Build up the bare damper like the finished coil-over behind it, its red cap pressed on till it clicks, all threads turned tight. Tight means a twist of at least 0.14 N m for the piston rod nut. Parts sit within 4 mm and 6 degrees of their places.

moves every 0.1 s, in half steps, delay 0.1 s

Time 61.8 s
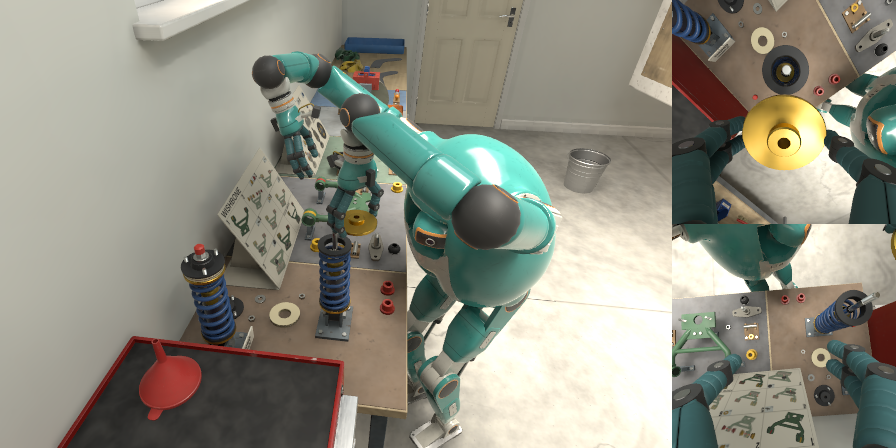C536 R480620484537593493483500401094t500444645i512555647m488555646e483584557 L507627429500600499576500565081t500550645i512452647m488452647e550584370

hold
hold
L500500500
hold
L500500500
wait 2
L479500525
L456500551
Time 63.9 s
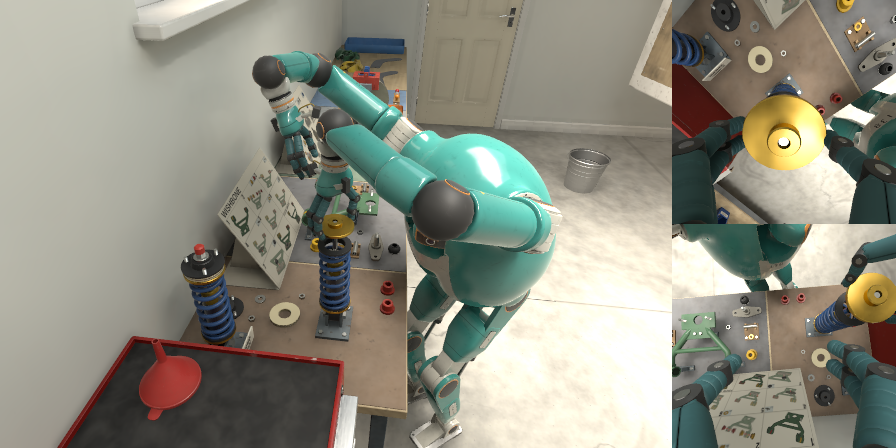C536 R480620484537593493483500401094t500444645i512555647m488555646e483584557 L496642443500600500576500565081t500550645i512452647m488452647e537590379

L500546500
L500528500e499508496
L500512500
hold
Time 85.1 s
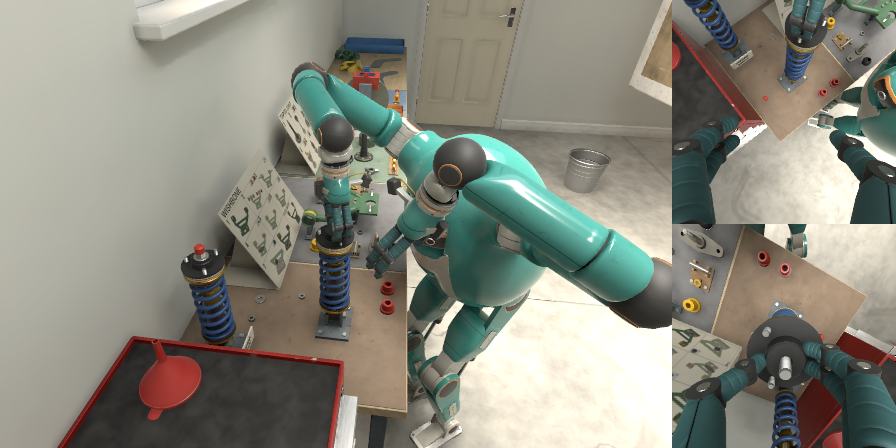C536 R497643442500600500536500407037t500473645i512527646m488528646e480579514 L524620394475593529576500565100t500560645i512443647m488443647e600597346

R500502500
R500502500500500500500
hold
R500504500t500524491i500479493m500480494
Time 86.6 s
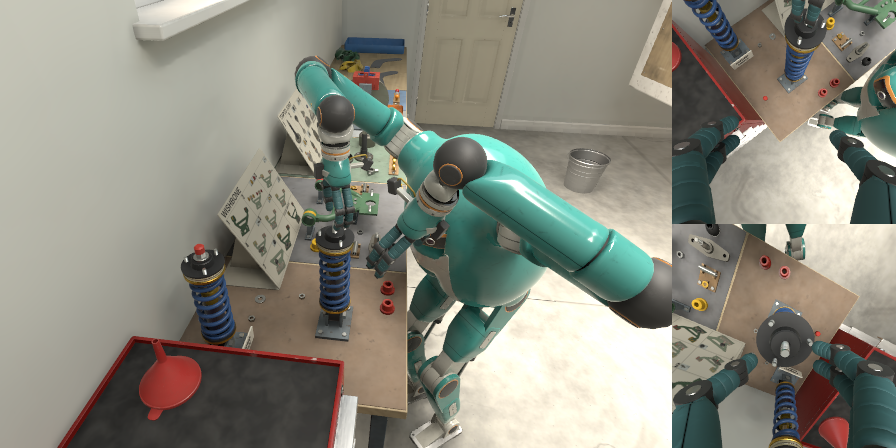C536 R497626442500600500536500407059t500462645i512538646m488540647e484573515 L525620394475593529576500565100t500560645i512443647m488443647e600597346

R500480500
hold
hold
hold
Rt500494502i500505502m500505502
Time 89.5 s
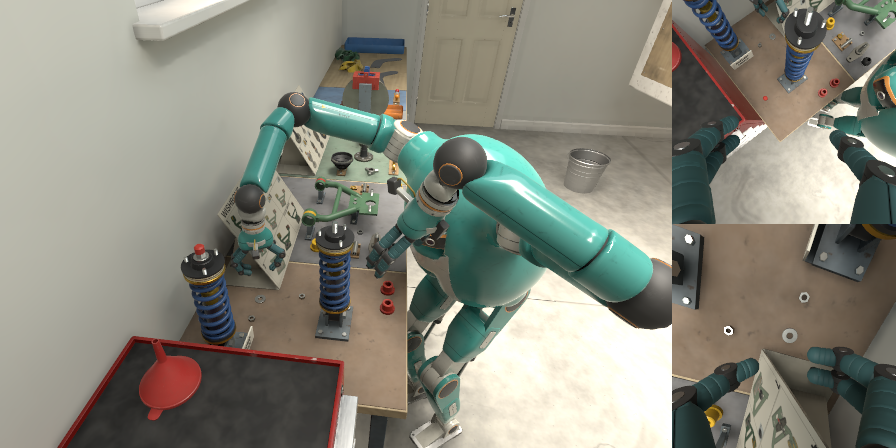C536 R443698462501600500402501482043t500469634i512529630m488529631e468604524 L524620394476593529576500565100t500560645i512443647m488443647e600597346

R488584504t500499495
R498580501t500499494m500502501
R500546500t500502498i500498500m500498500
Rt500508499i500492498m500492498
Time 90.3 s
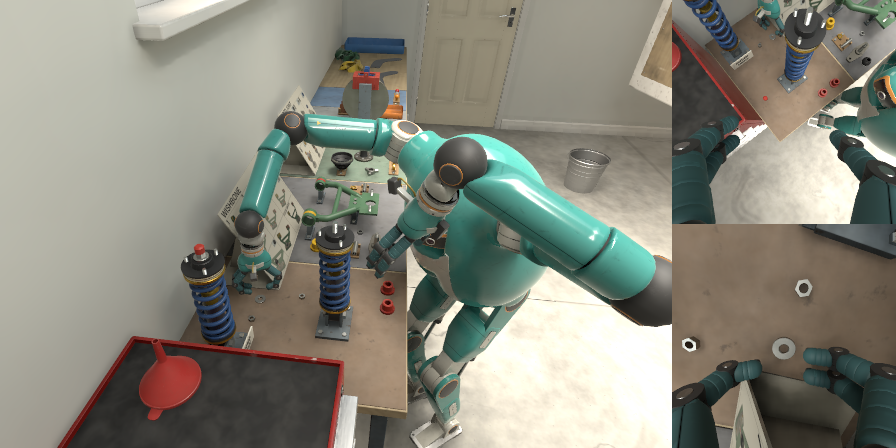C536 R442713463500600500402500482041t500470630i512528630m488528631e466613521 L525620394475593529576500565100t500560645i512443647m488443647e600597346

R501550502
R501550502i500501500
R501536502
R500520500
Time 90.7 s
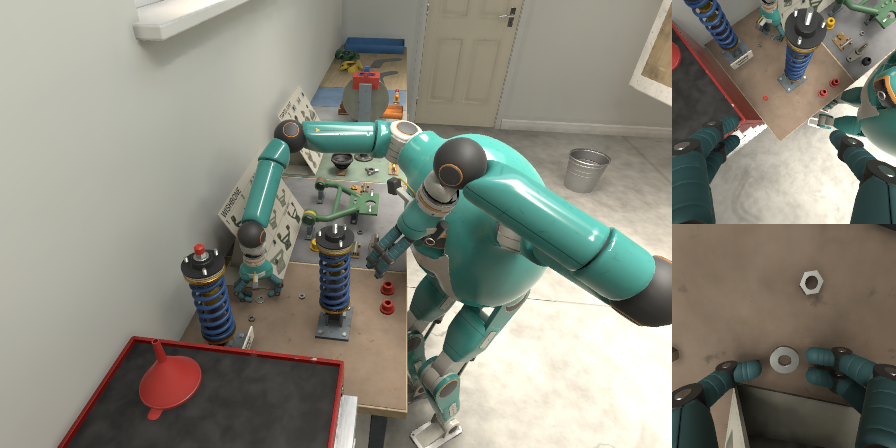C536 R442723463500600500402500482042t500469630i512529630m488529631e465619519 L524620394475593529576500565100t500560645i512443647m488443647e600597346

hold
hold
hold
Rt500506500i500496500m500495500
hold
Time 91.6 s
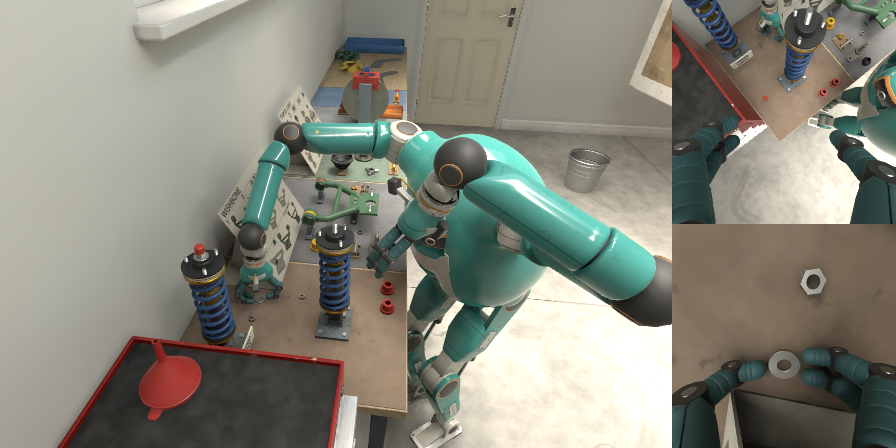C536 R442723463500600500402500482032t500474629i512524630m488523630e465620519 L525620394475593529576500565100t500560645i512443647m488443647e600597346

Ri500496501m500496501
Ri500495500m500495500
Ri500495500m500495500
Rt500499500i500495500m500495500
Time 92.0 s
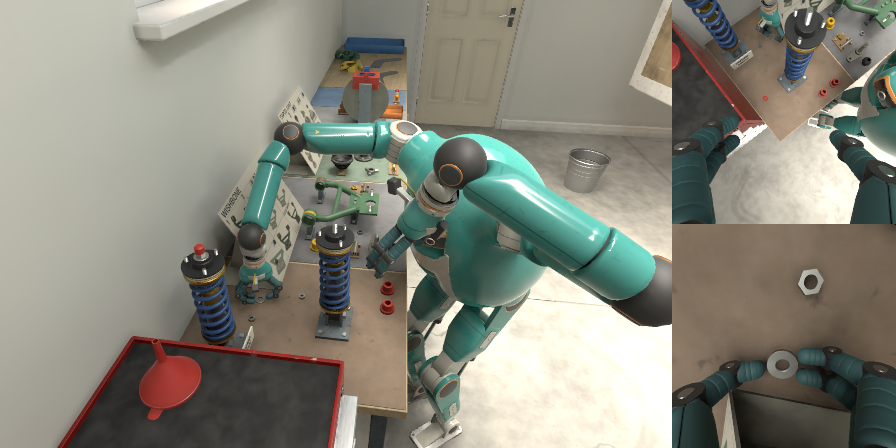C536 R442723463500600500402500483029t500473629i512520630m488518630e465620519 L524620394475593529576500565100t500560645i512443647m488443647e600597346

Ri500495500m500495500
Ri500495500m500495500
Ri500495500m500495500
Ri500495500m500501500
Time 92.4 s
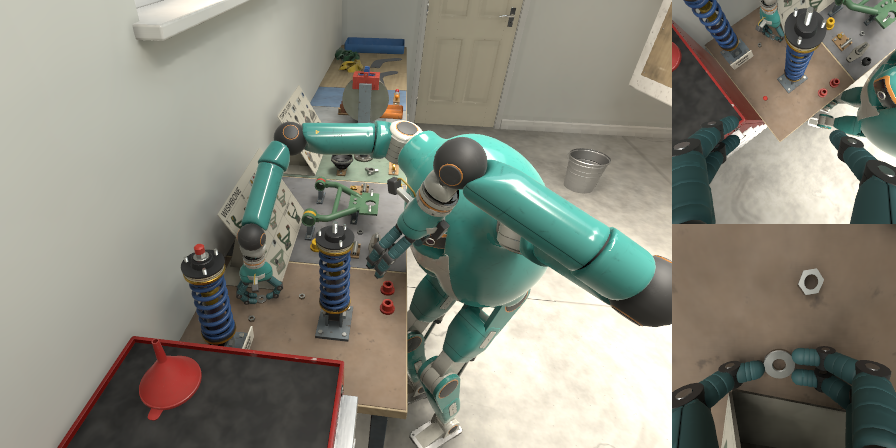C536 R442723463499600500402499483025t500472629i512514631m488514631e465620519 L525620394475593529576500565100t500560645i512443647m488443647e600597346

Rt500505500i500500499m500499500
Rt500507499i500499499m500498499
Rt500507499
Ri500497499
hold
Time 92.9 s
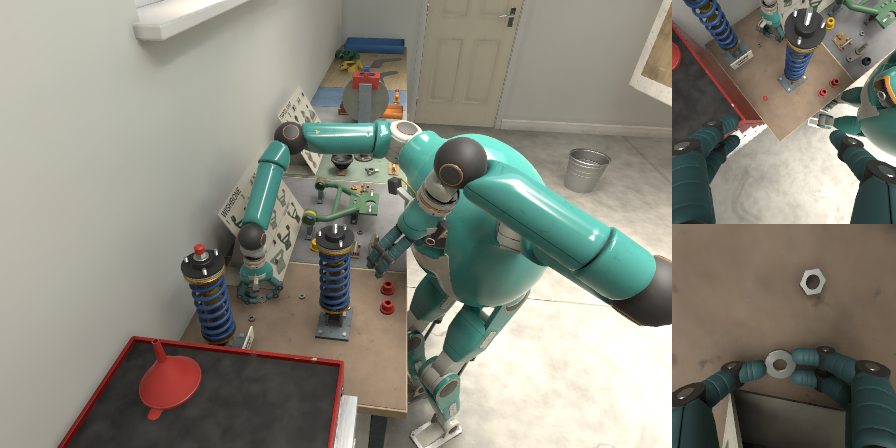C536 R442723463500600500402500482023t500475629i512516631m488514631e465620519 L525620394475593529576500565100t500560645i512443647m488443647e600597346

Rt500504499
hold
R501496502e502490499
R501482502e502482499
R504452499e503466510
R510416497e506446521
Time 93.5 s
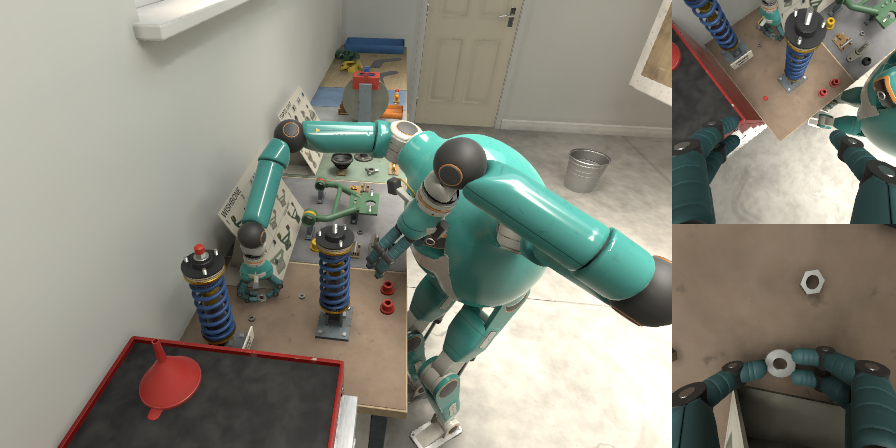C536 R442718463500600500402500482022t500475630i512515631m488514631e466616519 L524620394475593529576500565100t500560645i512443647m488443647e600597346

R525396493500496500500e512430524
R541394490500486500500e516426523
R552398488500480500500
R557400487500478500500
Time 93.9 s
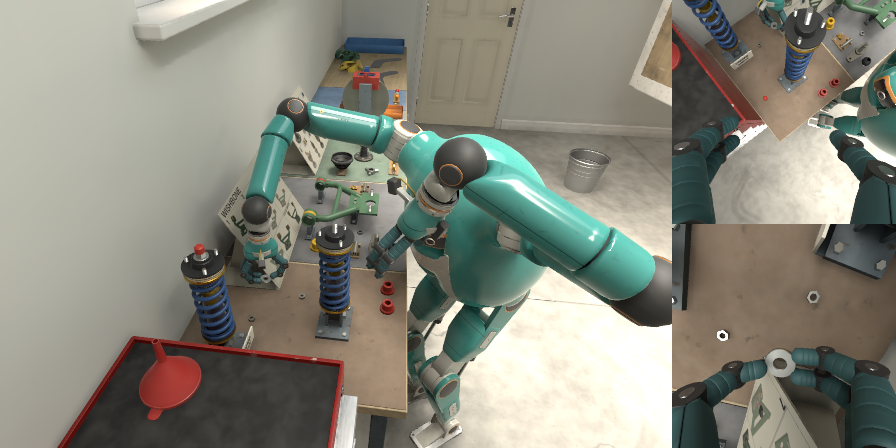C536 R450696461499600500403499474022t500475630i512515631m488514631e469601525 L525620394475593529576500565100t500560645i512443647m488443647e600597346

R557402487502480499500
R557402487502480499500e524442514
R557402487502480499500
R557402487502482499500
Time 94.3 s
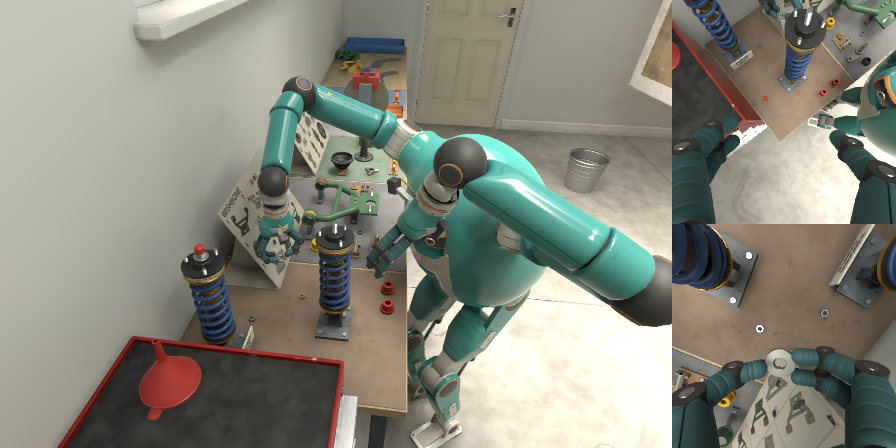C536 R463674459499600500409499459022t500475630i512515631m488514631e474588528 L525620394475593529576500565100t500560645i512443647m488443647e600597346

R557404487502482499500
R558404486500482500500e527454504
R558404486499482498500e530454502
R558402486500480497500e530456499
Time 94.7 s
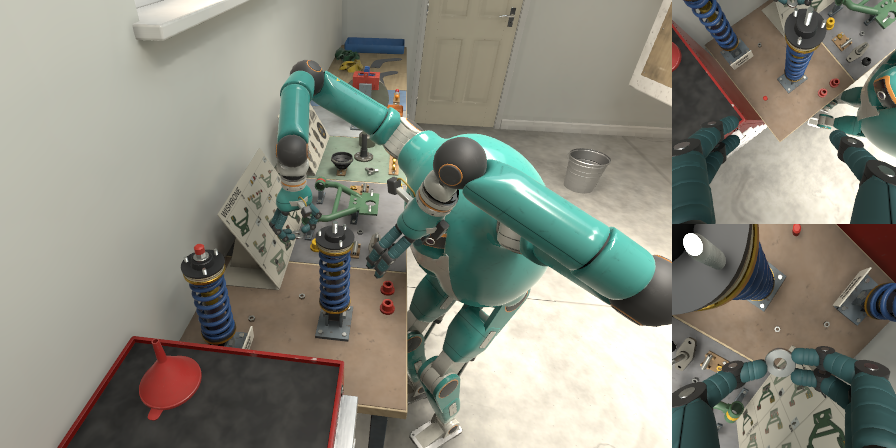C536 R475653456499600499415499447022t500475630i512515631m488514631e479578530 L524620394475593529576500565100t500560645i512443647m488443647e600597346

R557402487502480499500
R557400487500482500500
R545426492500486500500
R522466495
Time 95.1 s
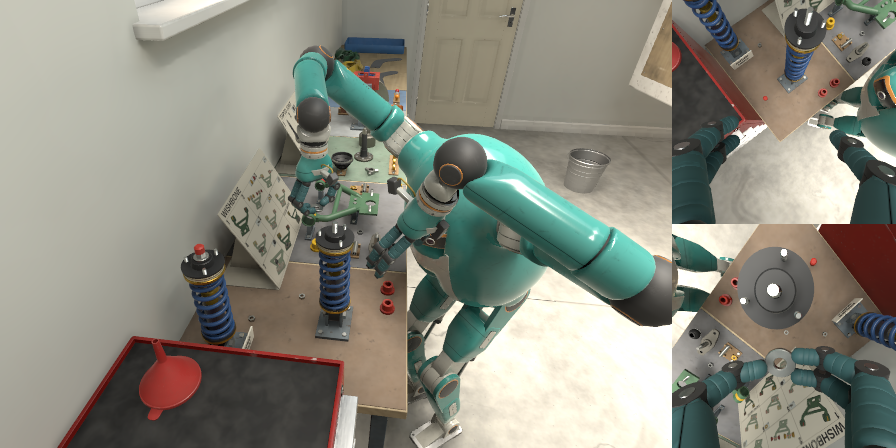C536 R487633454499600500423499436022t500475630i512515631m488514631e485571529 L525620394475593529576500565100t500560645i512443647m488443647e600597346

R503492497502498499500
hold
hold
R515502475506500495500
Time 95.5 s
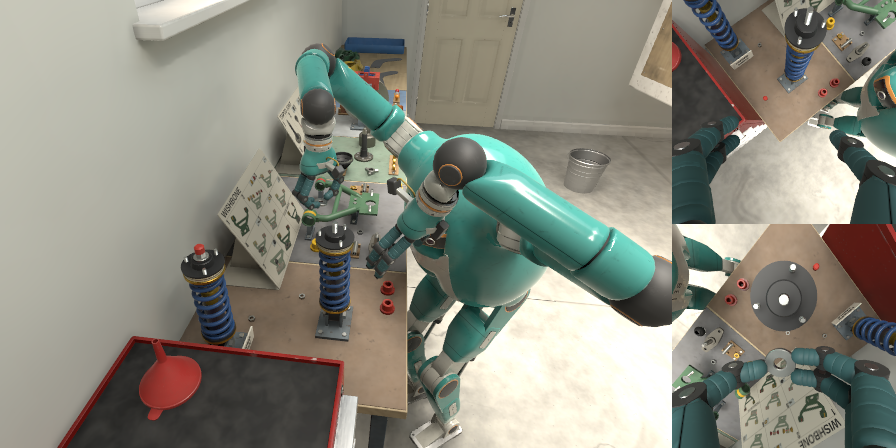C536 R487632454499600500424500436022t500475630i512515631m488514631e485571528 L524620394475593529576500565100t500560645i512443647m488443647e600597346

R530502452511500491500
R536502440514500491500
R534502444512500490500
R522508467508500494500
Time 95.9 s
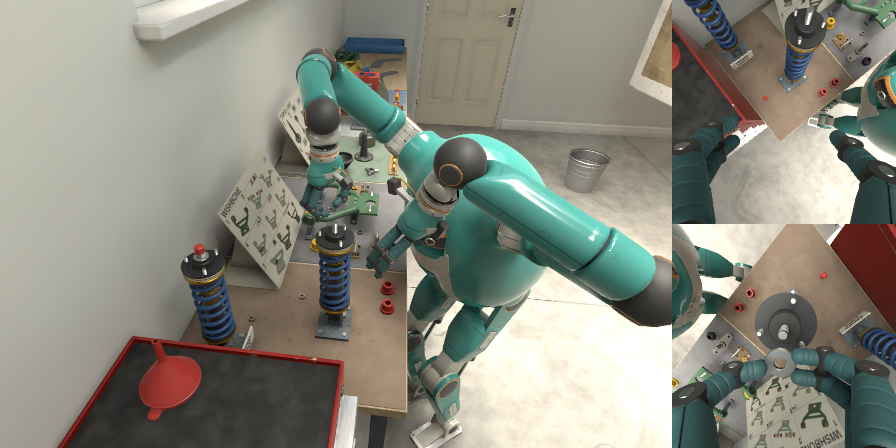C536 R495632442506599509424511436022t500475630i512515631m488514631e487571512 L525620394475593529576500565100t500560645i512443647m488443647e600597346

R507516489
R498520501
R498520501
R500520500
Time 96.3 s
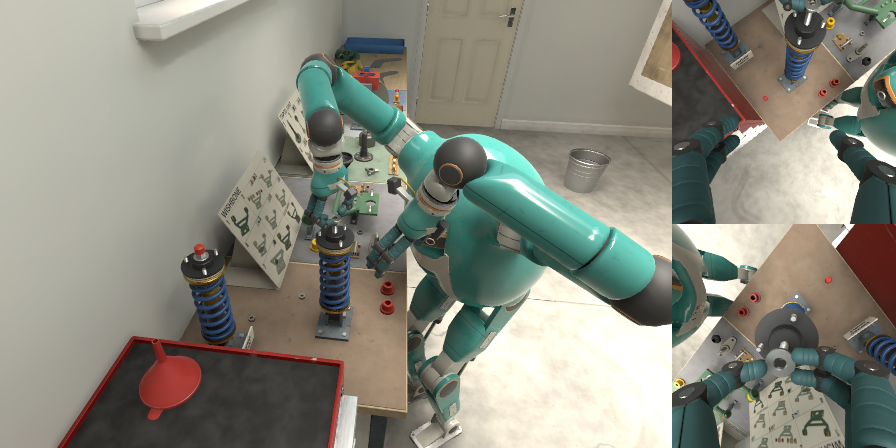C536 R496636441507599511424512436022t500475630i512515631m488514631e486573510 L524620394475593529576500565100t500560645i512443647m488443647e600597346

R500522500
R498526501
R498530501
R498526501
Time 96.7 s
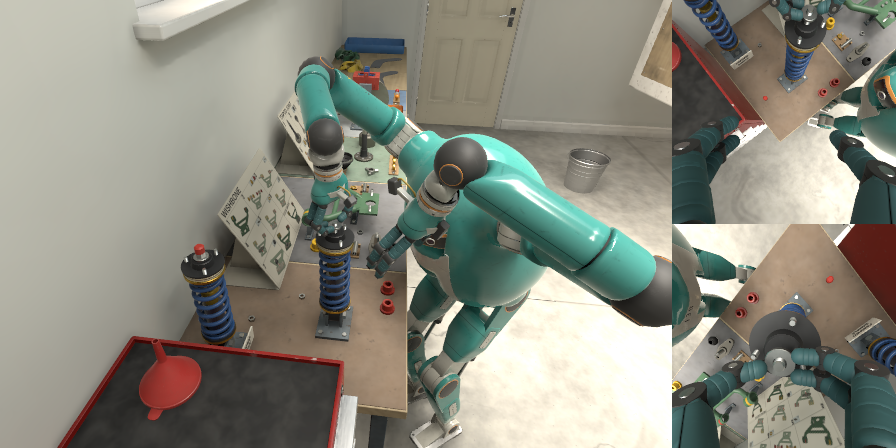C536 R496642441507599510424512436022t500475630i512515630m488514631e484575509 L525620394475593529576500565100t500560645i512443647m488443647e600597346

R500520500
R500510500
hold
Rt500505498i500499501
hold
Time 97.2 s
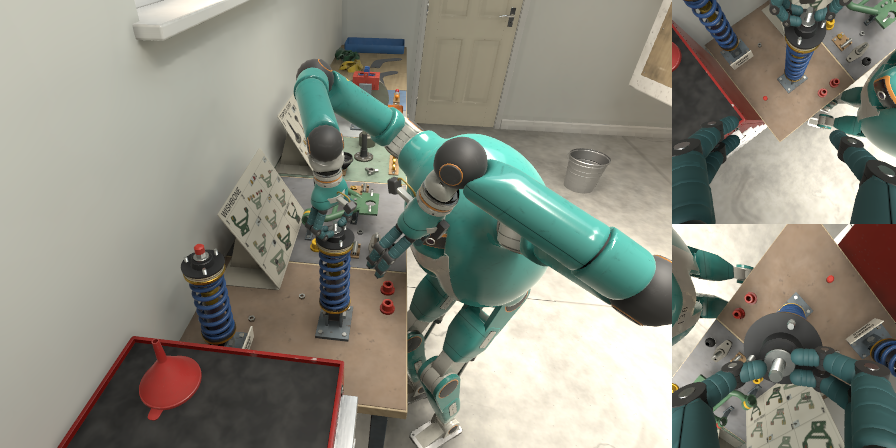C536 R496644441507599510424512436022t500475630i512515629m488513630e484576509 L525620394475593529576500565100t500560645i512442647m488442647e600597346

Li500499500
Lt500502501i500497500m500497500
Lt500507501i500492500m500492500
Lt500509501i500487500m500487500
Lt500512500i500487500m500488500
Lt500509499m500491499
Lm500496500
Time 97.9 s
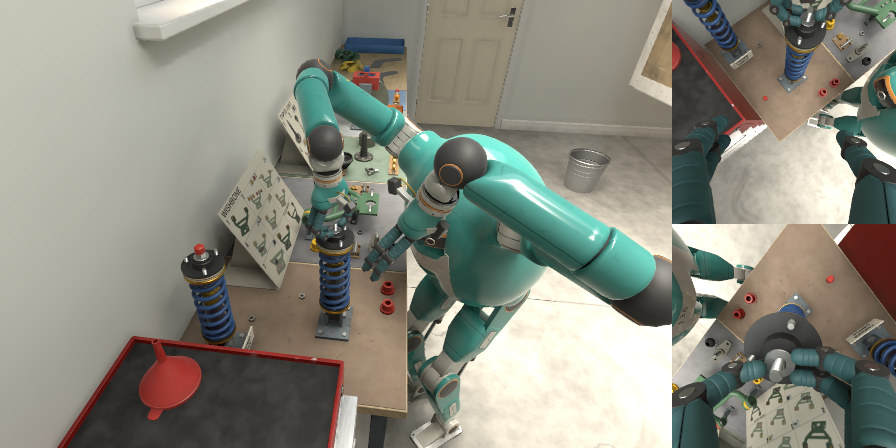C536 R496644441507599510424512436022t500475630i512515629m488513630e484576509 L525620394475593529576500565126t500572646i512428647m488428647e600597346

Li500499500
hold
Rt500504498m500499500 Lt500495500i500504500m500505500
Rt500501499i500500501 Lt500487500i500512500m500512500
Rt500499500i500501500m500501500 Lt500488500m500511500
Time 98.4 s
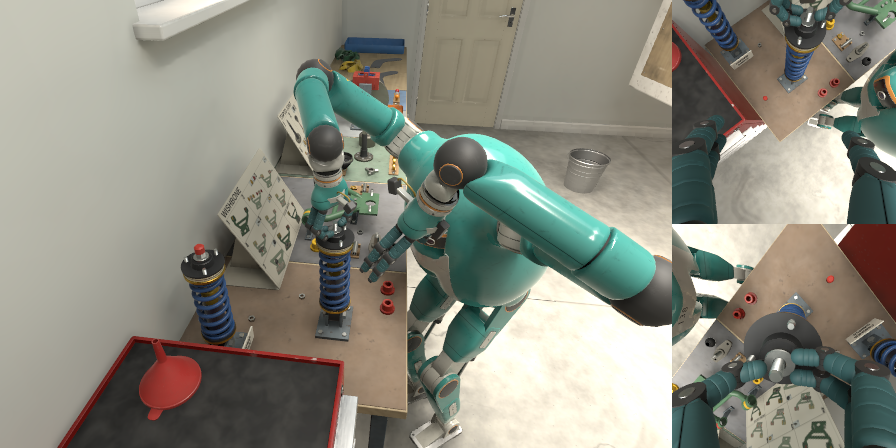C536 R496644441507599510424512436022t500475630i512515629m488513630e484576509 L525620394475593529576500565120t500569646i512432648m488432647e600597346

Rt500498500i500502500m500503500 Lt500490499i500510499m500510499
R501498502t500496500i500504500m500504500 Lt500493499i500510499m500511499
R501464502t500495500i500506501m500506501e513482503 Lt500495500i500511500m500511500
R497430505500502500500t500492501i500514501m500515500e520472512 L495500507499500498500t500495500i500511500m500512500
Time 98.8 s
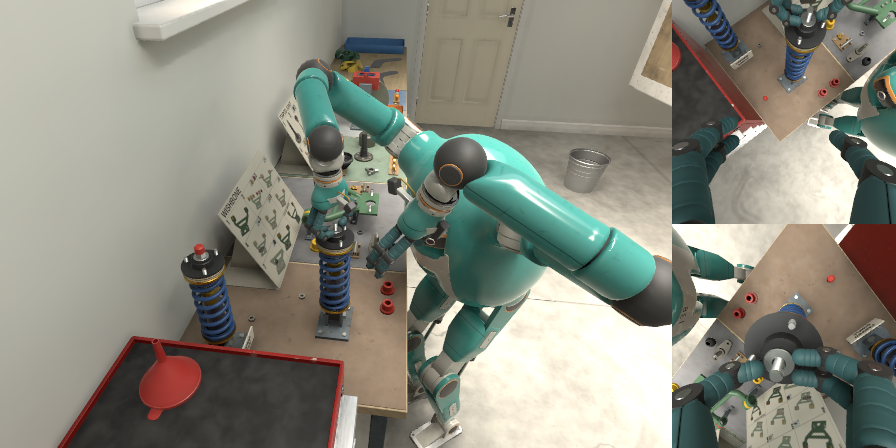C536 R496641441507599511424512436029t500471629i512518629m488516630e485574509 L524620394475593529576500565095t500558645i512445647m488446646e600597346

R486430530494512499500t500498500i500512501m500513500e510476546 L469498541491504495500t500494500i500512498m500512497
R471456560489524496500i500508501m500509500e486500584 L441496579482506491500t500493500i500511494m500512493
R453486588483536495500t500502500e473520622 L425492600478508489500t500492500i500512488m500513486
R444516605483544495500 L423494605478508489500t500491498i500513486m500512487
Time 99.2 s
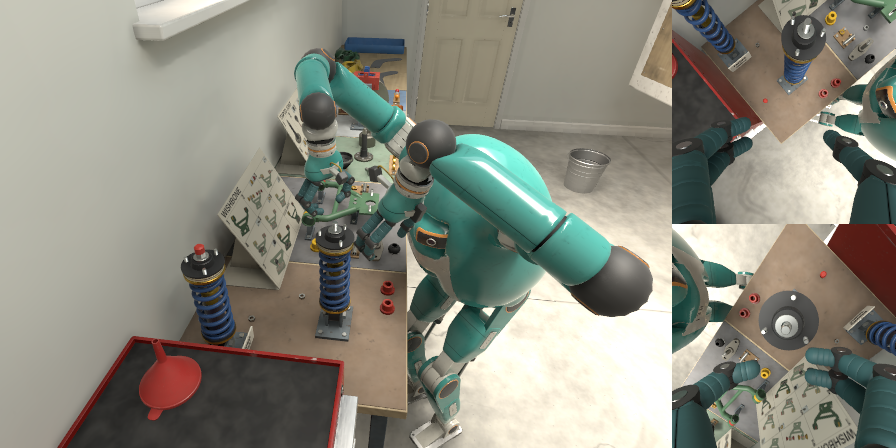C536 R490631452510600502415509449043t500469629i512529630m488528630e483573526 L514620407482596520579502561071t500550645i512461641m488462639e578591351

R448524610482544497500t500501500 L426494602480508491500t500491495i500512490m500511491
R449522609482542497500 L429494599480508491500t500491491i500511495m500510496e377462596
R448516610483540495500 L429494599480508491500t500489488i500503499m500503499e389462611
R449510614483540495500 L427494601478508492500t500489489i500504500m500504500e399468624
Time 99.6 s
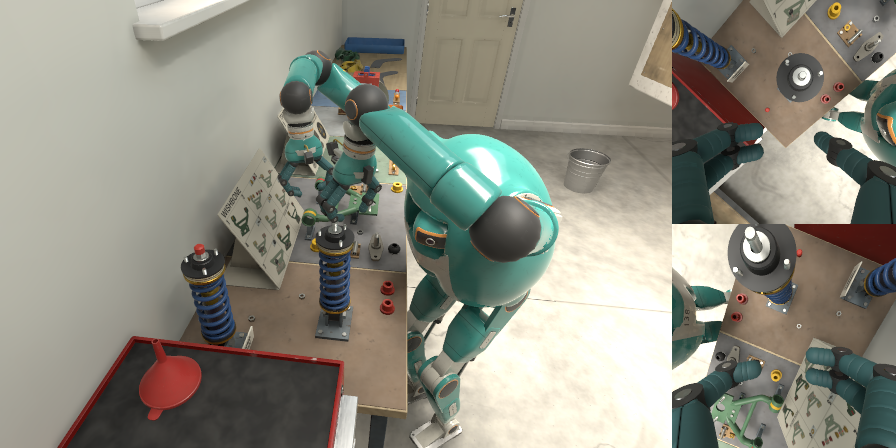C536 R478635476511598485403507478042t500470629i512529630m488529630e484583558 L498618429491599505583505556046t500537637i512474631m488474630e550583371

R452500615484542500500 L430498604478510492500t500491493i500503500e411476635
R455496612488546502500 L435504604480510491500t500493497e433472645
R457488612493550504500 L445512607480508491500t500495499e448480651
R459482611495554507500 L458522609482508494500t500504503i500502499m500502499e455498648
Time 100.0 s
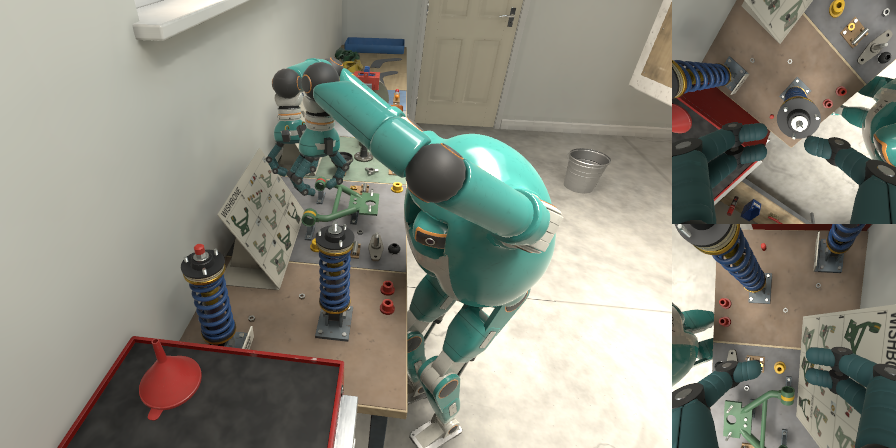C536 R467634500502596473401506511042t500470629i512529630m488529630e496594582 L484619451498599489587507549033t500527629i512476631m488476631e534578402

R461478610496552508500 L476540610492510499500t500498500i500500499m500501500e467516612
R461474610497548505500 L495554605503512503500e479522569
R462472608497546505500 L513564595515514509500i500499500m500499500e485520525
R462470608498546507500 L525570588523516512500
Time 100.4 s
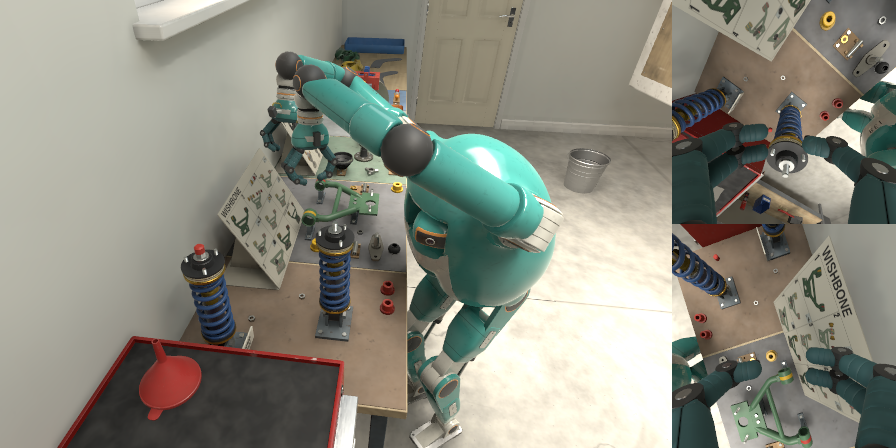C536 R458629524487595471412502547042t500470629i512529630m488529630e507605595 L482630474496599489591508542032t500526630i512477630m488477630e528582419

R461472610498544507500 L536576582524514511500e480536482
R461472610497544505500e534514519 L542578580522512511500
R461472610497546505500 L543580578522512511500
R464474602499542506500 L543580578520512509500
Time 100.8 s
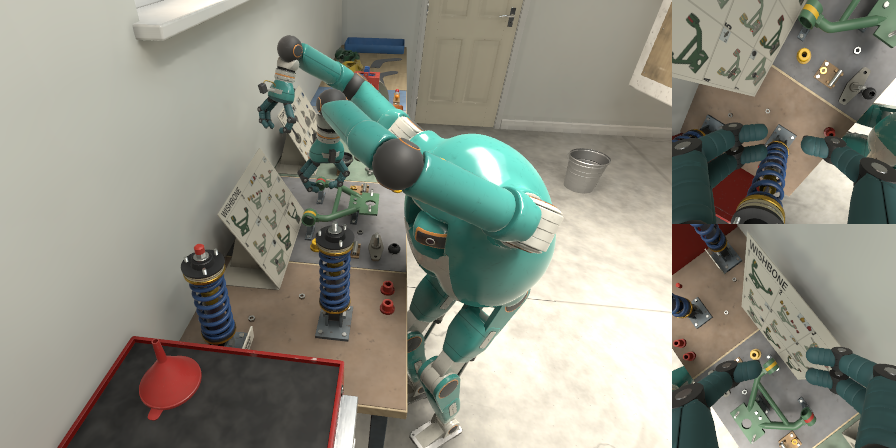C536 R449623548474593475433501574042t500470629i512529630m488529630e515609600 L491647492487599506594510534032t500525629i512477630m488476630e524589417

R478482562500526503500 L543578578520512509500
L542580577519512510500
L542580577519510510500
R500500497 L542578580520512509500
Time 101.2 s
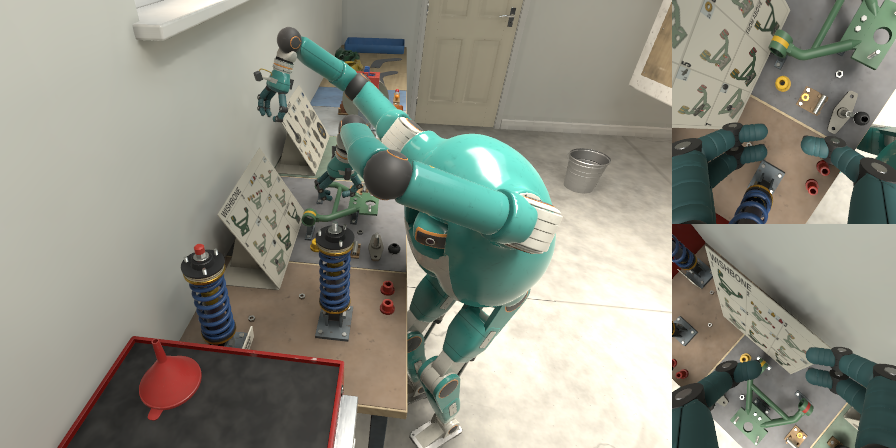C536 R446620556470593478442501581042t500470629i512529630m488529630e516609600 L500664510481596521595513527032t500525629i512476630m488476630e521597423

L542578580522512511500
L540580578522512511500
L542580577520512509500
L542580577519512510500
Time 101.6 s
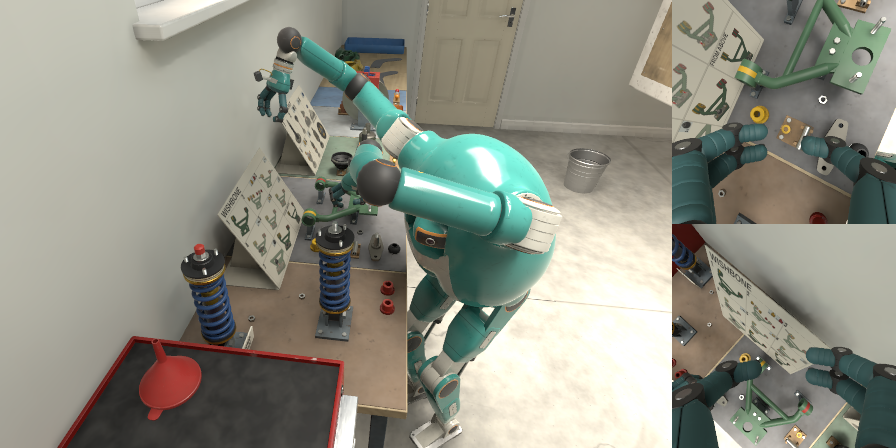C536 R446620556470593478441500581042t500470629i512529630m488529630e516609600 L510681527477590538597516520032t500525629i512476630m488476630e519607433

L539580576522512511500
L535578572522512511500
L526576551514508507500
L517576530505502503500
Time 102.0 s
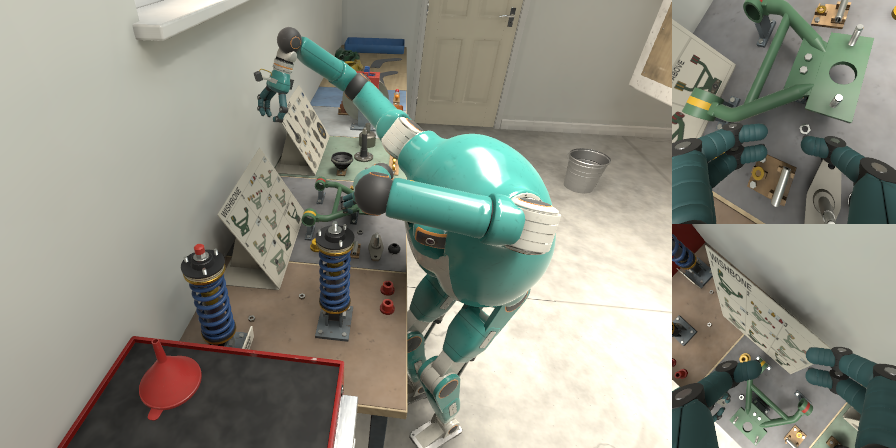C536 R446620556470593478441500581042t500470629i512529630m488529630e516609600 L518698542476582551597520515032t500525629i512476630m488476630e519621444

L507578515
L504574507
L500546503
hold
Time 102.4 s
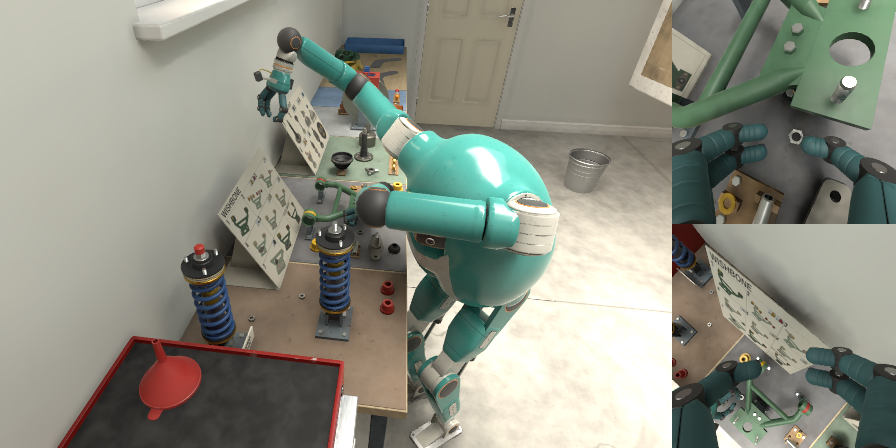C536 R446620556470593478441500581042t500470629i512529630m488529630e516609600 L519712545475582552597520515032t500525629i512476630m488476630e520632448

hold
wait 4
L499498498
hold
hold
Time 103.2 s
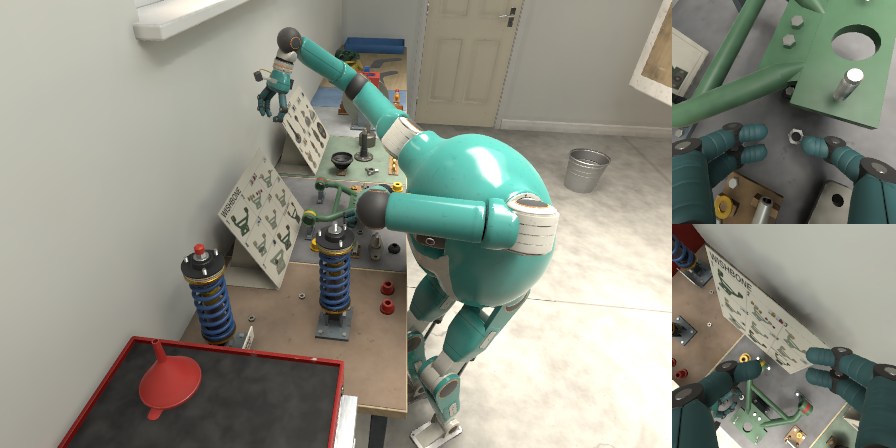C536 R446620556470593478441500581042t500470629i512529630m488529630e516609600 L519712545475582552597520515032t500525629i512476630m488476630e520631447

hold
L506518513500496500500
L511534522500492500500
L509536521500492500500
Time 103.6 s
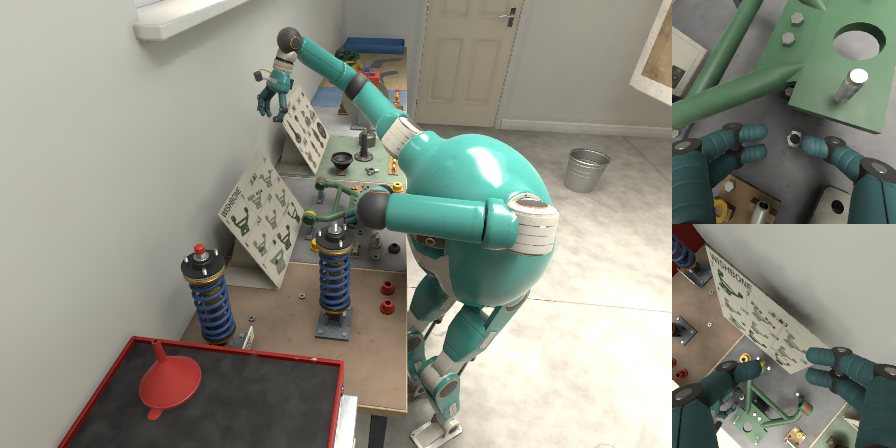C536 R446620556470593478441500581042t500470629i512529630m488529630e516609600 L520715547474582551596520518032t500525629i512476630m488476630e522635451

L503530510
L500526503
L501522502
L500514500
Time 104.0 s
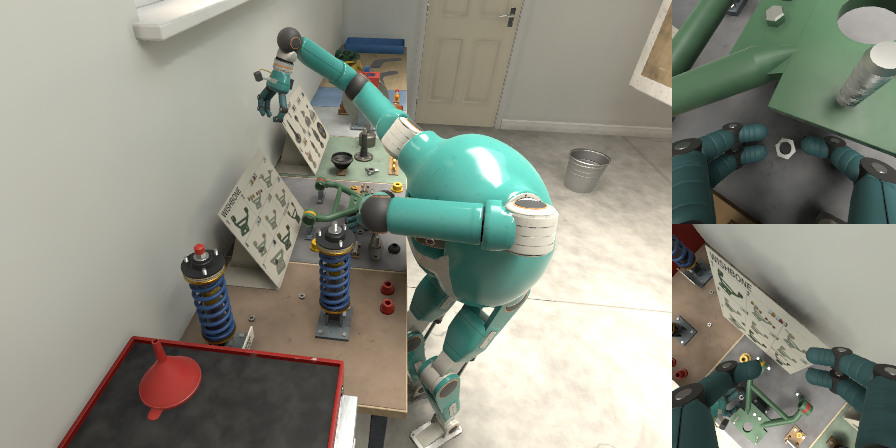C536 R446620556470593478441500581042t500470629i512529630m488529630e516609600 L520721549473582551596520520031t500525629i512476630m488476630e523639453

hold
hold
L499504498t500501502
L499502498
hold
Lt500502502
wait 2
Lt500496501i500504500m500505500
hold
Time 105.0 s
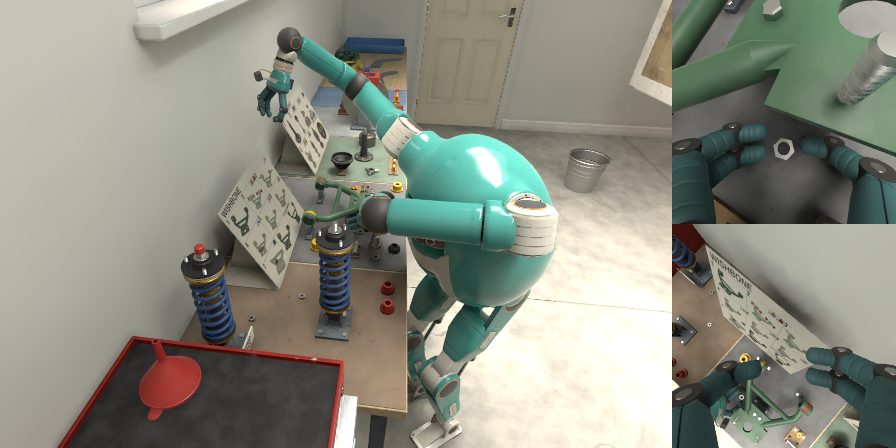C536 R446620556470593478441500581042t500470629i512529630m488529630e516609600 L521721549473582551596519520030t500524629i512477630m488476630e523639453

Li500504500
Lt500497500i500504500m500505500
Li500504500m500505500
Lt500497500i500504500
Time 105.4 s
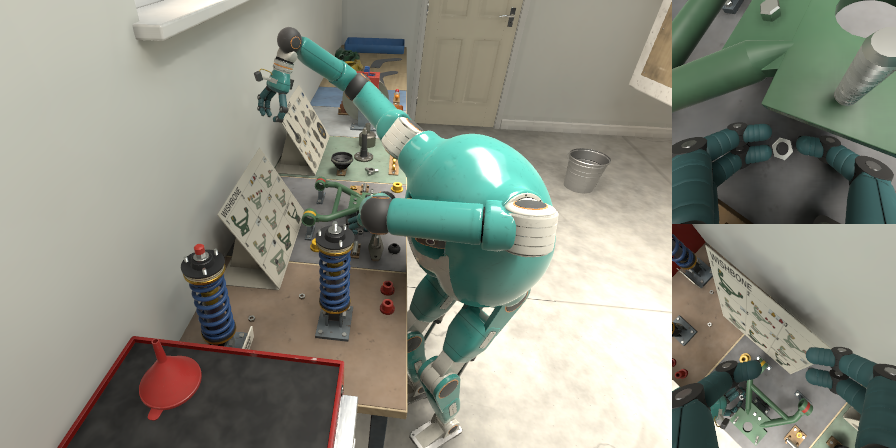C536 R446620556470593478441500581042t500470629i512529630m488529630e516609600 L521721549473582551596519520021t500520629i512482630m488482630e523639453

Lt500497500i500504500m500505500
Lt500497500i500504500m500505500
Lt500501500i500504500
Li500504500m500499500
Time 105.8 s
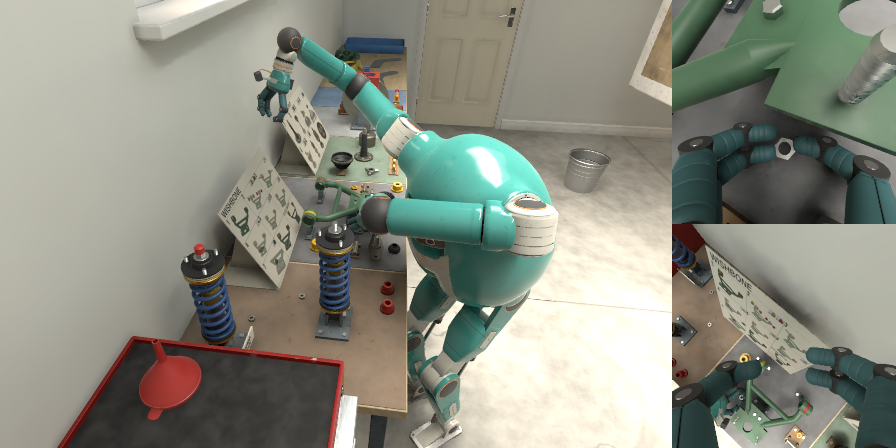C536 R446620556470593478441500581042t500470629i512529630m488529630e516609600 L520721549473582550596520520014t500517630i512486630m488486630e523639453

Li500504500
Li500504500
Li500504500
Li500504501
